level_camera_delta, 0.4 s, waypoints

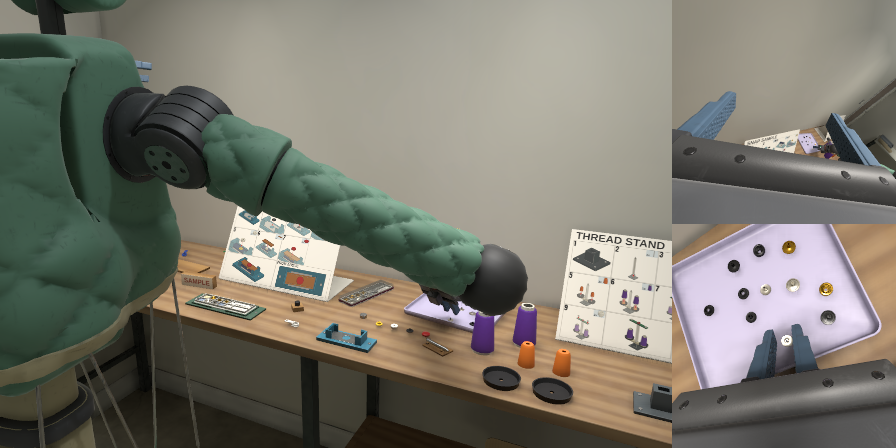R 320 669 1387, 41 82 39, 69 0 -73, 20. L -599 32 1768, 92 13 37, 39 -33 -86, 110. Base. Camera 711, 0 29 96, 100 1 0

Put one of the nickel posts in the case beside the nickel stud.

R500518501500501500500 L500500500500500500500
